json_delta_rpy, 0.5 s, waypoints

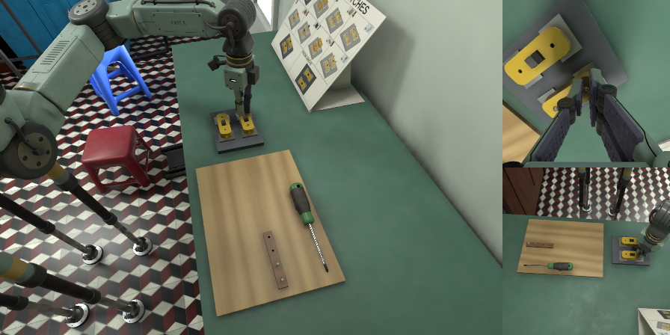R 677 215 55, -1 -1 -100, 47 88 -1, 7. Camera 650 -358 552, 5 58 -81, 99 -11 -2

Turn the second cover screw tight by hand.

{"arm": {"position": {"x": 5.4, "y": 2.7, "z": -1.1}, "rotation": {"roll": 0.0, "pitch": -0.8, "yaw": -62.9}, "grip": 0.14}}
